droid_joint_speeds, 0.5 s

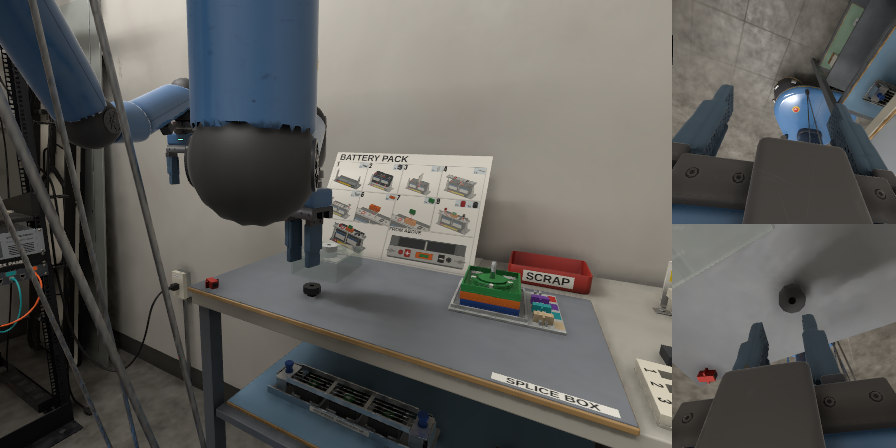R joints -18 -11 117 -1 -106 41, 350 -129 81, 0 -1 -100, -38 -92 1, 36. L joints 11 26 88 0 -114 -11, 569 307 178, 0 0 -100, 0 -100 0, 94. Torso joints 801. Base. Camera -188 -376 261, 93 32 -20, 33 -94 3

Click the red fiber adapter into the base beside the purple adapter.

[-0.73, 0.21, -0.25, 0.00, 0.04, 0.89, 0.62, 0.00, 0.00, 0.00, 0.00, 0.00, 0.00, 0.00, 0.000, 0.000, 0.000, 0.000]
